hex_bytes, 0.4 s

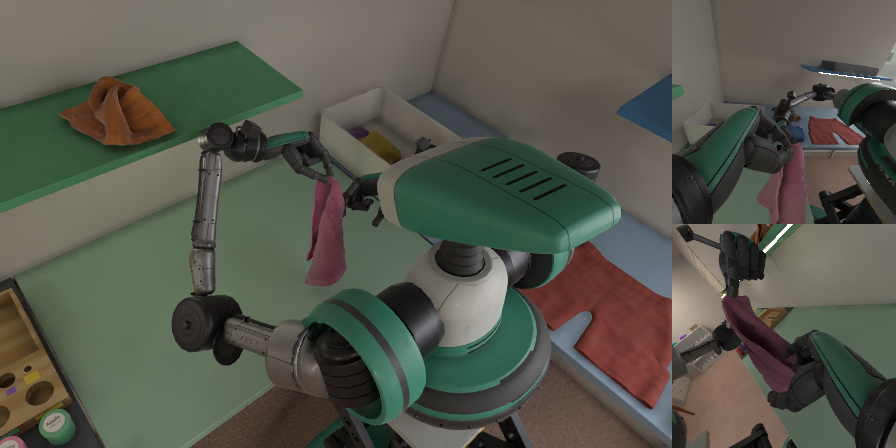R 123 786 775, -30 36 -88, -95 0 32, 40, tips 15 9 124, 15 84 125, 6 44 75, -10 40 66, -22 39 60. L 36 656 754, 71 64 -29, -56 27 -78, 0, tips 17 -40 123, 17 -56 124, 6 -45 63, -10 -43 56, -22 -42 51. Base. Camera 1015, 6 72 69, 100 -9 0

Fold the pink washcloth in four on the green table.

83B82C87E7227F585E95F800800800800800800800800800800800800800800800800800800800800800FFF800800800800800800800800800800800800800800800800800800
